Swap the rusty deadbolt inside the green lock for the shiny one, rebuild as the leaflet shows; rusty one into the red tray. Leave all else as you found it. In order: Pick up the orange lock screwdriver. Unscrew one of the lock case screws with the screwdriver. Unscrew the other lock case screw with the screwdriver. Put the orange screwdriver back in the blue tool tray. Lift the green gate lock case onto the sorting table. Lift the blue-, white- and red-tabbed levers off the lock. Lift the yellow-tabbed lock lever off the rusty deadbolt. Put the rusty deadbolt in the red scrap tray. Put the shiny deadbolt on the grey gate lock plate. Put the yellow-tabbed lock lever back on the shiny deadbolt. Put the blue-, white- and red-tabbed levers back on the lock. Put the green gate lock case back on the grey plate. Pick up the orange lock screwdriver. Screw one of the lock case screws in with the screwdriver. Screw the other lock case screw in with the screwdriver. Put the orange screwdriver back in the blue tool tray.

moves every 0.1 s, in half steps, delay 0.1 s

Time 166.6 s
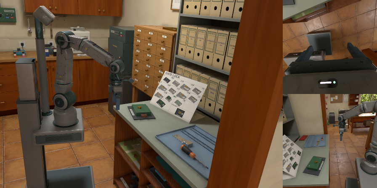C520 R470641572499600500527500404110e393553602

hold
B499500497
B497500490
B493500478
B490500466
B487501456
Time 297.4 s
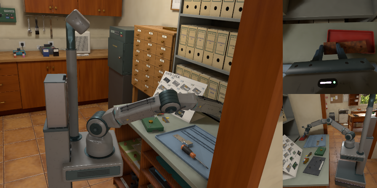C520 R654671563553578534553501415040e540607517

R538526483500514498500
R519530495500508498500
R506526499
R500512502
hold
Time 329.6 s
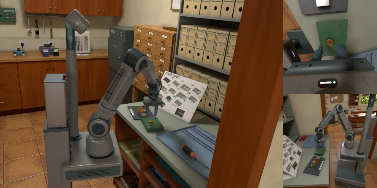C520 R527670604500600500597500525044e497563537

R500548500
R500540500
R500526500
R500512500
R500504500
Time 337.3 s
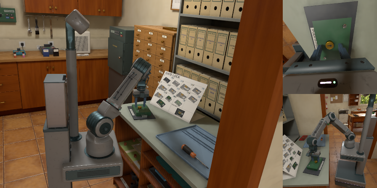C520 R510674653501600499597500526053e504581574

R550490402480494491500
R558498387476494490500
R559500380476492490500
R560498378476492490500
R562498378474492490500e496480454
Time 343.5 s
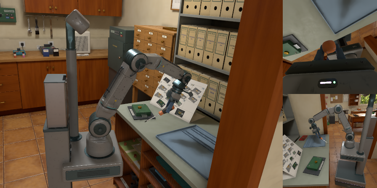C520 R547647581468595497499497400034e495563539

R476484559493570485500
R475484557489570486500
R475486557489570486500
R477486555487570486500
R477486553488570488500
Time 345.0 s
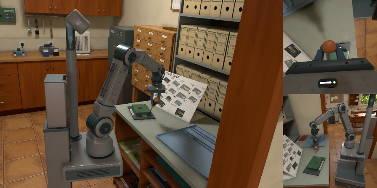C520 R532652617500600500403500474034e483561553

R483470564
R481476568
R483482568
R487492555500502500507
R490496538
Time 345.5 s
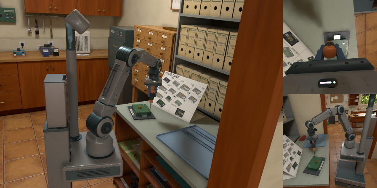C520 R528646634500600500403500474032e485564561

R495496519
R497498507502500500490
hold
hold
hold
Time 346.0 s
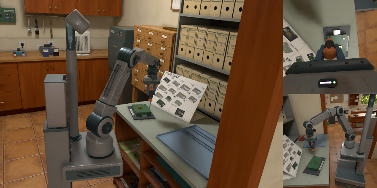C520 R526645639500600500403500475032e486566564

R502486498
R502472498502498502500
R499460496502492500500
R498462498500482500500
R496474499500464500500
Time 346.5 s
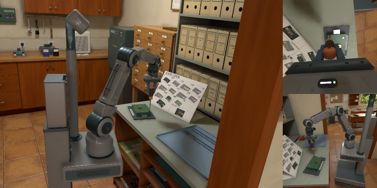C520 R527640639500600501404500473032e485565563

R494490501500442500500e511502492
R490498502500422500500e515502493
R489500504500406500500
R487500504500398500500
R487500504500396498500
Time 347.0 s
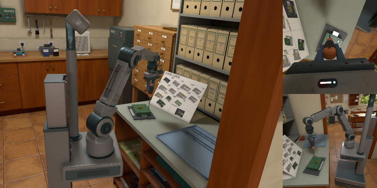C520 R524637639500600500435500424032e487565561

R487500504500396498500
R485500505500396500500
R487498504500396500500
R487498504500396500500
R489498504500396500500e521508494
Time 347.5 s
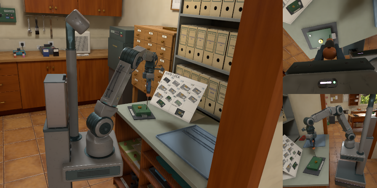C520 R521637641500600500525500403032e490565560

R487500504500396500500e523508494
R489498504500396498500e521508494
R487498504500396498500
R487498504500396500500
R487500504500396500500
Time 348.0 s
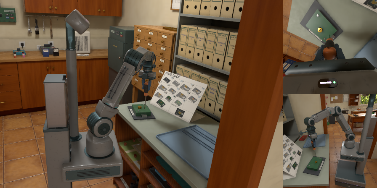C520 R517637642500600500594500465032e495567558

R487500504500396500500
R487500504500396500500
R487500504500396500500
R487498504502396500500e532516495
R487498504502394500500
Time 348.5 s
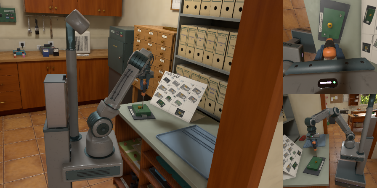C520 R514637643500600500582500557032e500570557

R489500504500394500500
R487500504500396500500
R487500504500396500500
R487498504502398500500
R487500504502400500500e533528504
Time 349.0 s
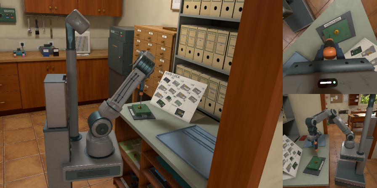C520 R510637645500600500500500600032e508575557

R489500504500412500500e531528505
R492500503500430500500e523522506
R492498503500452500500
R496498501500470500500
R498500500500486500500
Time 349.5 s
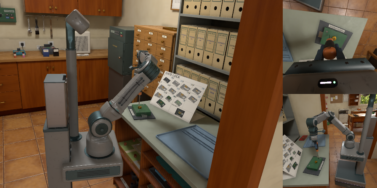C520 R508637646500600500434500575032e515581559

hold
hold
R500498498500500500500
hold
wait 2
Re480480499
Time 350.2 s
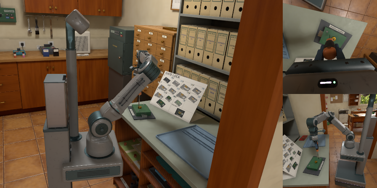C520 R508637646500600500429500571032e515581559

R500500500e457462497
Re445456499
Re443462502
Re446466503
R500498500e446470505
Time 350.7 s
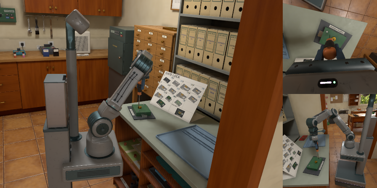C520 R508637646500600500429500571032e505573559

Re448472507
Re451476508
R500498500e453480510
R500498500500498498500e455484510
Re459488509
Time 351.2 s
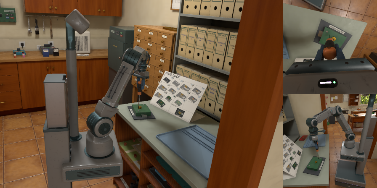C520 R507637646499600500429500571032e492567560

hold
hold
hold
R500502486
R499504472500502500500
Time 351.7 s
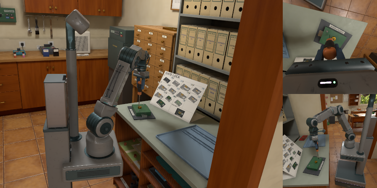C520 R507637645500600500429500570032e487565562

R499506470
R500510478
R500514490
R499512496
hold
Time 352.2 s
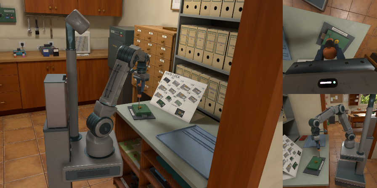C520 R507639640500600500429500571032e485563557

R502504498500500500500
hold
hold
R500502500
R500502500500508498500
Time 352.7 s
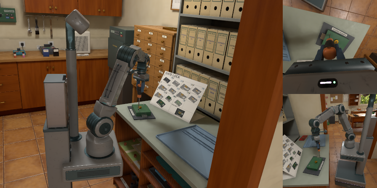C520 R507640640499600500429499571032e485563557

R502504500500548500500
R502506500500590500500
R502506500498612500500
R502506500498618500500
R502506498498620500500
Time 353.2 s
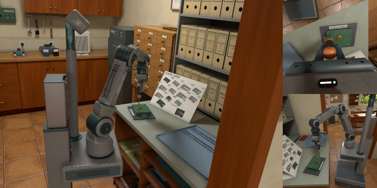C520 R507640640499600500486500599032e482562558

R502506498498620500500
R502506498498618498500
R502506498498618500500
R502506498498618500500
R502506498498618498500
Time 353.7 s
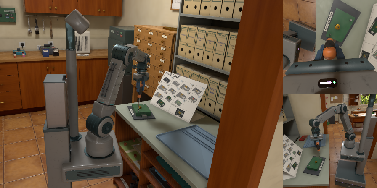C520 R507640639499600501581501559032e478561559

R500506498498620498500
R500506498498620498500
R500506498498618500500
R502506498498618500500
R500506498498620500500
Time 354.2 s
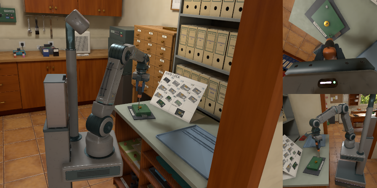C520 R507640639499600501590501457032e475561560

R500506500498620500500
R500506500498618500500
R500506500498618500500
R500506500498618500500
R500506500498618500500
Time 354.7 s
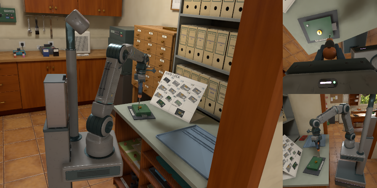C520 R507640639499600501504501400032e472561561

R500506500498618500500
R500506500498620500500
R502506502498620500500e482502515
R502506502498618500500
R502506502498618500500
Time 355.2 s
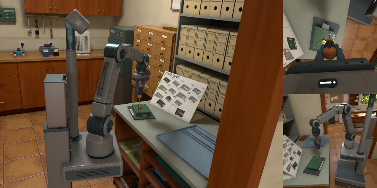C520 R507640640499600501414500449032e468561563

R502506500498612500500
R502506500498572500500
hold
hold
hold
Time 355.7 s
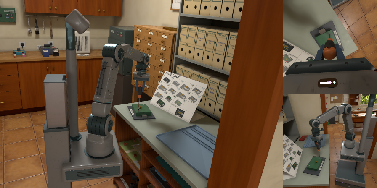C520 R507640640499600500400499510032e466561565

R500498500
R500492498500492498500
R500490498500452498500
R500492498500408498500
R500498500500384500500
R498500498500380500500
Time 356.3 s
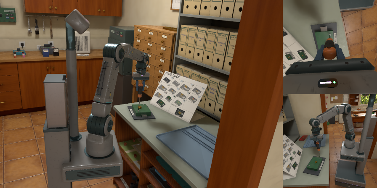C520 R507639640500600500406500465032e467561564

R499498496500380500500
R500498498500380500500
R500500500500380500500
R502500498500380500500
R502500498500380500500
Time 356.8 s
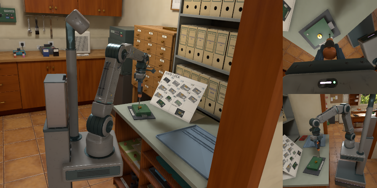C520 R507639639500600500489500401032e470561562

R502500498500380500500
R502500498500380498500
R502498500502380500500
R500498500500378500500
R502500500500378498500
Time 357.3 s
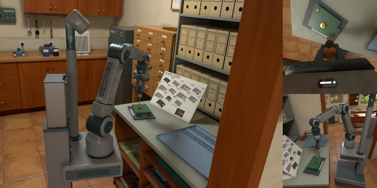C520 R507639639499600500584501446032e473561560

R502500500500380498500
R502500500500380500500
R502500502500380500500
R500498502502380500500e508502497
R500498500502380500500
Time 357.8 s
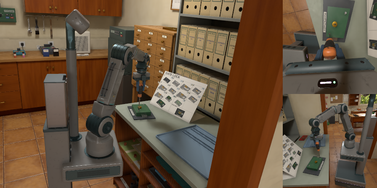C520 R508639639500600500586500551032e477561559

R500498500500378498500
R500500502500378498500
R500502502500388500500
R500508500500430500500
R500512500500482500500
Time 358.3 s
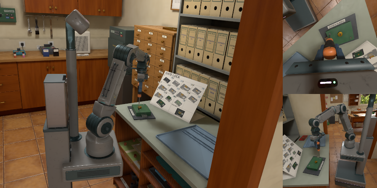C520 R508639640500600500498500600032e480562559

R500510498500544500500
R502506498500594500500
R502506498500618500500
R502506498498622500500
R502506498498622500500
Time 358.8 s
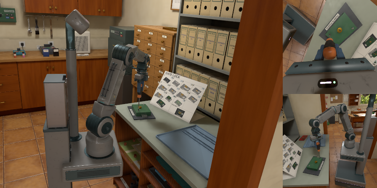C520 R507640639499600501557500582032e479562559

R500506498498624498500
R500506498498624498500
R500506498498624500500
R502506498498622500500
R500506498498622500500
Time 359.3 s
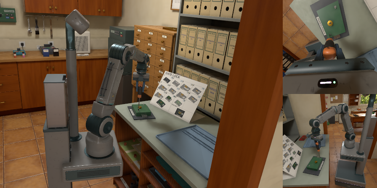C520 R507640639499600501599501486032e475561560

R500506498498624498500
R500506498498624500500
R502506500498624500500
R500506500498624500500
R500506500498624500500
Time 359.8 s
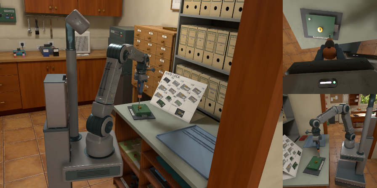C520 R507640639499600501531501405032e472561561

R500506500498622500500
R502506500498622500500
R500506500498624500500
R502506500498624500500
R502506500498624500500
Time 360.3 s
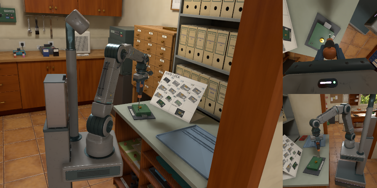C520 R507640640499600501429500430032e469561563

R502506500498622500500e482502513
R502506500498614500500
R500506500498574498500
hold
hold
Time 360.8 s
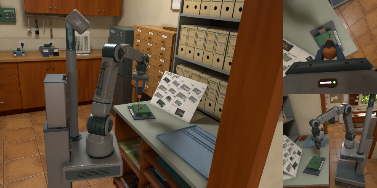C520 R507640640500600500400500509032e466561565

R502506500500504500500
hold
hold
R500498500
R500492500500492498500
R500490498500450498500
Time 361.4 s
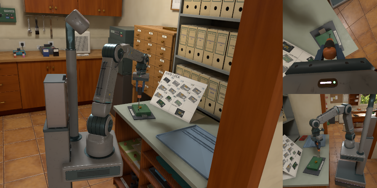C520 R507640640499600500401499511032e466561565

R502492498500408500500
R500498498500386500500
R500500498500380500500
R498498498500378500500
R500498498500380500500
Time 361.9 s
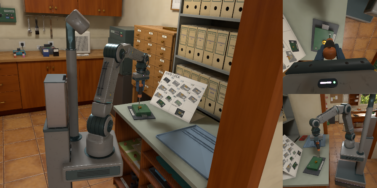C520 R507639640500600500422500437032e468561563

R500500498500380500500
R502500498500380500500
R502500498500380500500
R502500498500380500500
R502498498502378498500
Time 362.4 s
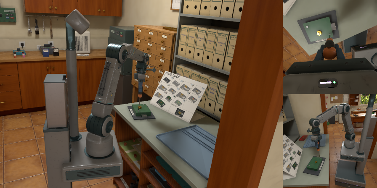C520 R507639639499600500522500402032e471561562

R502498500502378498500
R500500500500380500500
R502502500498380500500
R502500500500380500500
R502498500502380500500
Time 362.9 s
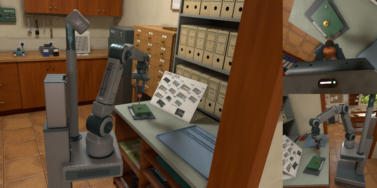C520 R507639639500600500597500476032e475561560

R502498500502380498500e506500497
R502500502500380498500
R498500502500378498500
R500500502500378500500
R500498500502380500500
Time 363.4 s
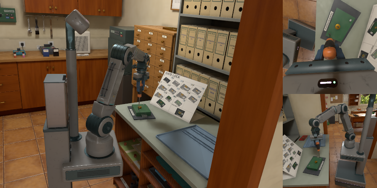C520 R508639640500600500564500577032e477561559

R500500502502388500500
R500506500500428500500
R500512500500482500500
R500510498500546500500
R502506498500594500500
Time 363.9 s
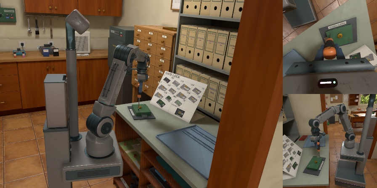C520 R508640640499600500496500600032e481562559

R502506498498616500500
R500506500498622500500
R500506498498624498500
R500506498498624498500
R502506498500622500500
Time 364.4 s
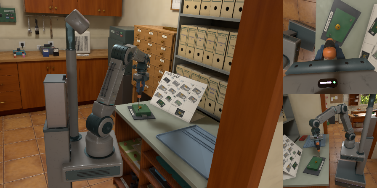C520 R507640639499600500581500559032e477561560

R502506498500622500500
R502506498498624500500
R500506500498624500500
R500506498498622498500
R500506498498622498500
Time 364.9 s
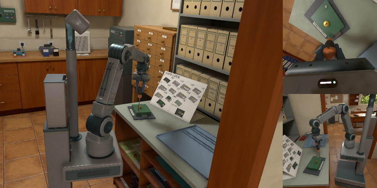C520 R507640639499600501589501454032e474561561

R500506500498624500500
R502506500498624500500
R500506500498624500500
R500506500498622500500
R500506500498622500500
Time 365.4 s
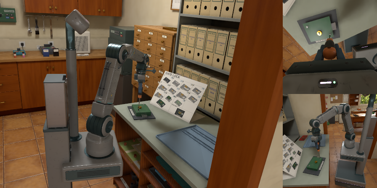C520 R507640639499600501498501400032e471561562

R502506500498624500500
R502506500498624500500
R502506500498622500500e482502513
R502506500498622500500
R500506500498616498500
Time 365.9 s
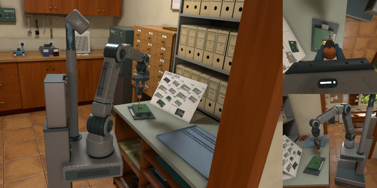C520 R507640640499600501410499457032e467561564

R502506500498574498500
R502506500500530500500
hold
R500506498500502498500
hold
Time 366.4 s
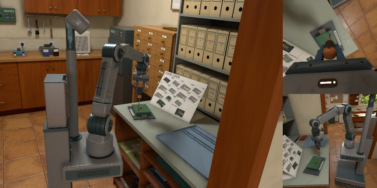C520 R507640640499600501401499510032e465561565

hold
R502498500
R502492500498492500500
R502490498500452498500
R499492496500408498500
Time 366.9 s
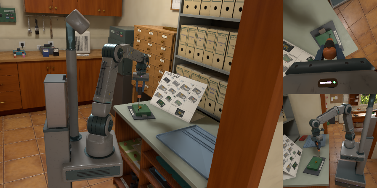C520 R507640640499600500400499508032e465561565

R498498498500384500500
R500500500500380500500
R500500498500380500500
R500498498500380500500
R500500498500380500500
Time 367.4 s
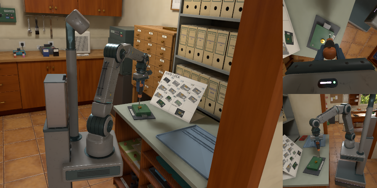C520 R507639639500600500438500421032e468561563

R500500498500380500500
R500500498500378500500
R502500498500378500500
R502500498500380500500
R502498500500380498500
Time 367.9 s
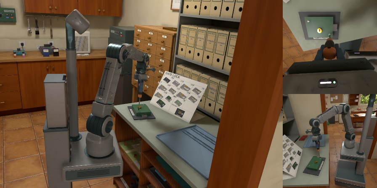C520 R507639639499600500543500410032e471561561

R502498500502380498500
R502500500500380500500
R502500500500380500500
R502500502500380500500e508502499
R500498500502380498500
